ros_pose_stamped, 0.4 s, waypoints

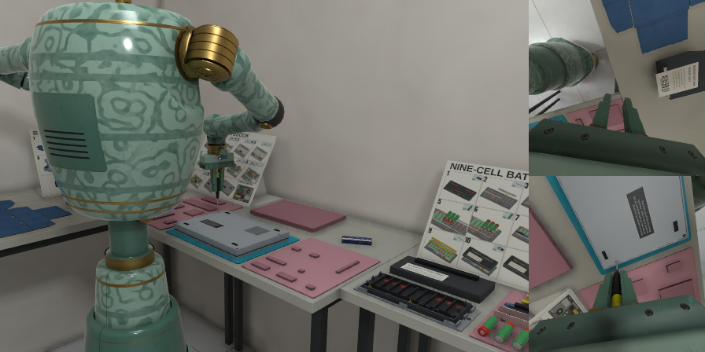R 439 -3 120, 0 -1 -100, -87 50 -1, 14. L 264 387 199, 1 0 -100, 76 64 1, 22. Base. Camera -842 -786 506, 88 42 -22, 43 -90 1
right_pose: {position: {x: 0.4392, y: -0.0028, z: 0.1197}, orientation: {x: 0.501, y: -0.865, z: 0.004, w: 0.000}}
right_gripper: {position: 0.0137}
left_pose: {position: {x: 0.2644, y: 0.3866, z: 0.1992}, orientation: {x: 0.421, y: 0.907, z: 0.002, w: 0.003}}
left_gripper: {position: 0.0222}
base: {forward: 0.0000, left: 0.0000, turn_left: 0.000}

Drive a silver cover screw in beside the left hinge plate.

right_pose: {position: {x: 0.4397, y: -0.0028, z: 0.1198}, orientation: {x: 0.753, y: -0.658, z: 0.006, w: -0.002}}
right_gripper: {position: 0.0004}
left_pose: {position: {x: 0.2644, y: 0.3867, z: 0.1991}, orientation: {x: 0.421, y: 0.907, z: 0.002, w: 0.003}}
